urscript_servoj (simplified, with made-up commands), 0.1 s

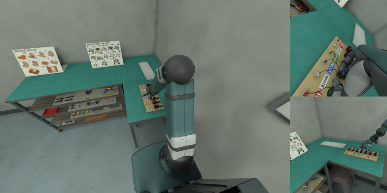R joints 4 27 123 -7 0, 574 -22 72, 1 0 -100, 100 -7 1, 11, tips 17 28 106, 17 66 108, 7 43 74. Torso joints 618. Base. Head -14 49. Camera 16 154 746, 64 -16 -75, -25 -97 0
servoj([0.0719, 0.4713, 2.1418, -0.1282, -0.0012])
rq_move(225)
set_thumb([0.017, 0.028, 0.106])
set_index([0.017, 0.066, 0.108])
set_middle([0.007, 0.043, 0.074])
set_torso([0.618])
set_base([0.000, 0.000, 0.0000])
set_head([-0.2513, 0.8552])

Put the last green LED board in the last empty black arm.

servoj([0.1576, 0.5513, 1.9839, -0.0460, -0.0573])
set_index([0.017, 0.065, 0.108])
set_middle([0.006, 0.044, 0.074])
set_base([0.000, 0.000, -0.0005])
